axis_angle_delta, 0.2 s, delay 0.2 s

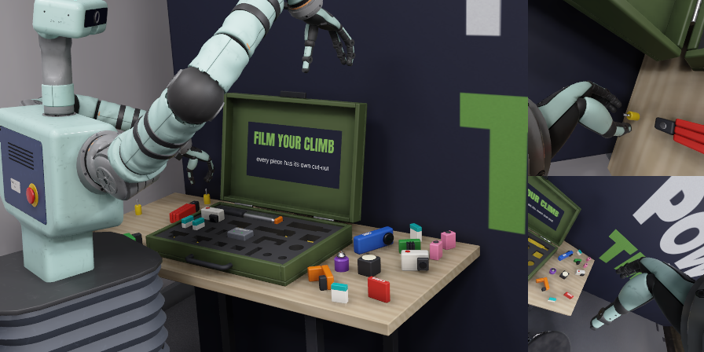R 377 -445 526, 0 0 -100, 100 0 0, 81, tips 13 -10 103, 18 89 104, 3 90 105. L 579 368 84, 3 19 -98, -99 16 0, 32, tips 12 -17 105, 18 -62 105, 3 -61 106. Base. Camera -648 -1624 780, 57 77 -29, 79 -61 -6

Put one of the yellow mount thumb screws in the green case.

right position: 0.0 0.0 0.0; rotation: 0.96 0.06 0.29 0.1
left position: 2.3 1.1 -1.7; rotation: 0.32 -0.08 0.94 3.5; gripper: 3.2; thumb: 0.0 0.0 0.0; index: 0.0 0.0 0.0; middle: 0.0 0.0 0.0
base: 0.0 0.0 0.0
